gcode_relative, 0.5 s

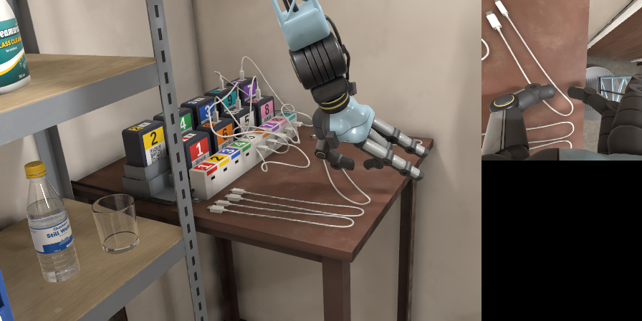R 422 -154 52, -17 -42 -89, -98 11 13, 20, tips 0 -23 158, 30 123 158, 0 20 160, -30 125 157. Base. Camera 191 822 484, 43 -82 -37, -90 -43 -9

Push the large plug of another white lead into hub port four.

G91 G1 X46.9 Y-71.6 Z23.6 A0.2 B0.4 C16.9 S19.0
